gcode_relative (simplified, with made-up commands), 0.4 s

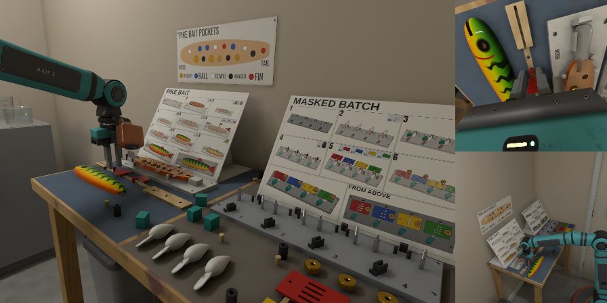R 594 -370 30, 1 0 -100, 69 -72 0, 21. Base. Camera -267 -637 300, 96 -11 -26, -11 -99 3

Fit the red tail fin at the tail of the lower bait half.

G91 G1 X0.7 Y0.3 Z-1.5 A0.1 B0.2 C-0.1 S0.0
